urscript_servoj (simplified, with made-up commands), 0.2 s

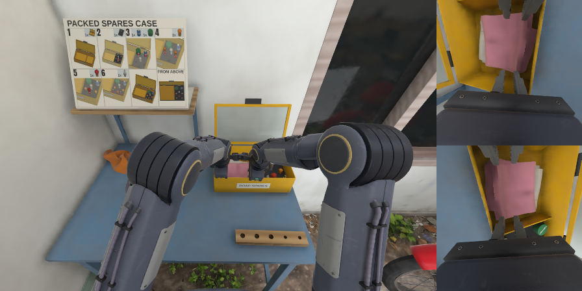R joints -22 39 -18 97 -18 27 -66, 570 -138 86, 37 6 -93, 93 -6 37, 19. L joints -46 55 -31 84 7 32 -75, 579 -23 88, 36 -10 -93, -93 7 -37, 19. Torso joints 475. Base. Head 0 41. Camera 58 -1 696, 75 0 -66, 0 -100 0
right: servoj([-0.3877, 0.6848, -0.3093, 1.6899, -0.3080, 0.4645, -1.1575])
right: rq_move(211)
left: servoj([-0.7956, 0.9578, -0.5481, 1.4623, 0.1147, 0.5657, -1.3044])
left: rq_move(211)
set_torso([0.475])
set_base([0.000, 0.000, 0.0000])
set_head([0.0011, 0.7219])

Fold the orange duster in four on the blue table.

right: servoj([-0.3991, 0.6548, -0.3062, 1.6824, -0.3090, 0.5054, -1.1571])
left: servoj([-0.8098, 0.9316, -0.5558, 1.4599, 0.1046, 0.5977, -1.2976])
